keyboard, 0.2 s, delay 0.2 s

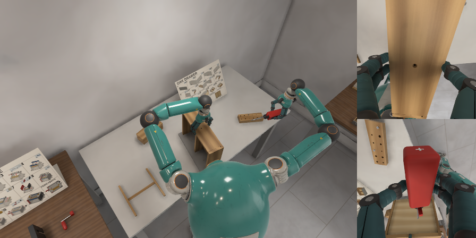R 581 1131 881, -26 96 -8, 33 1 -94, 35, tips 0 -22 142, 12 30 147, -12 29 147. L 120 1123 772, -1 100 0, 87 1 49, 88, tips 0 52 145, 12 -52 147, -12 -53 147. Base. Camera 1403, -1 80 60, 100 2 0

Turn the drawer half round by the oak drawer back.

R> x15 L> a1 s1 q11 x15
